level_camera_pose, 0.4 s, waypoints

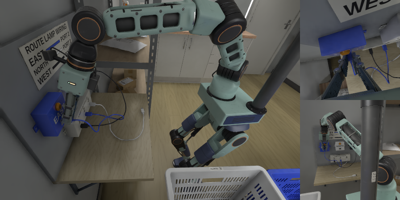R -228 344 332, -36 93 -8, -7 6 100, 15. Base. Camera 1426, 5 62 78, 100 -7 0
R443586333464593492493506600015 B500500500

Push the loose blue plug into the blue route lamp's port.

R443586333464593492494506600030
